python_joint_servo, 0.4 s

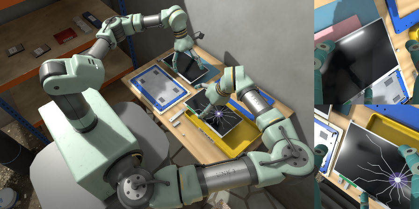R joints 98 34 -93 108 -101 82 -37, 476 -57 905, 2 36 -93, -7 -93 -36, 134, tips 0 -81 147, 64 32 149, -64 31 149. L joints 88 39 -80 81 -108 98 -73, 583 174 890, 4 -37 -93, 8 -92 38, 134, tips 0 81 146, 64 -32 149, -64 -32 149. Torso joints 258. Base. Camera 32 -373 1644, 30 49 -82, 79 -61 -8
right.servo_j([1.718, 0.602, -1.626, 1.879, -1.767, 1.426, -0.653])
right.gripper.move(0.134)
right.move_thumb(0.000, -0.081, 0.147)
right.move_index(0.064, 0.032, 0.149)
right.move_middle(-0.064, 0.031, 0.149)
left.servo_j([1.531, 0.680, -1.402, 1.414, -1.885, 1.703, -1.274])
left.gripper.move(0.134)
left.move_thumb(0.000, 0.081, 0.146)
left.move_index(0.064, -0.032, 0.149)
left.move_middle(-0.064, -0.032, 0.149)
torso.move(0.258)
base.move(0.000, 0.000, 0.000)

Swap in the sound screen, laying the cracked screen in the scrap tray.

right.servo_j([1.706, 0.714, -1.655, 1.852, -1.744, 1.440, -0.817])
right.gripper.move(0.119)
right.move_thumb(0.000, -0.081, 0.146)
right.move_index(0.043, 0.027, 0.152)
right.move_middle(-0.043, 0.026, 0.152)
left.servo_j([1.433, 0.940, -1.292, 2.038, -1.922, 1.664, -0.896])
left.gripper.move(0.119)
left.move_thumb(0.000, 0.082, 0.146)
left.move_index(0.042, -0.028, 0.152)
left.move_middle(-0.042, -0.027, 0.152)
